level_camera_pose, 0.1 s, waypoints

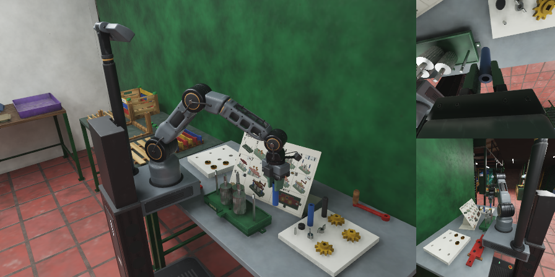R 211 685 1079, 0 100 0, 57 -1 -82, 23. Base. Camera 918, -3 40 92, 100 7 0
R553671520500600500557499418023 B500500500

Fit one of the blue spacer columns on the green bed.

R547667523500600500557500418012
